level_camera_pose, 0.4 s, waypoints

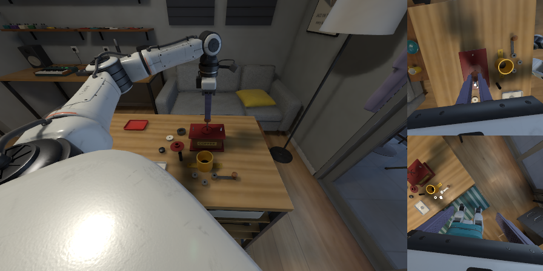R 247 72 92, 0 100 0, 68 0 -73, 128. L 18 327 500, 0 100 0, -2 0 -100, 17. Base. Head 47 42. Camera 507, 0 67 74, 100 0 0
R562518273500600500568500427128 L504582375500600500498500400017 B500500500 E500500

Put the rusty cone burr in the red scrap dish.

L504564375500600500498500400000
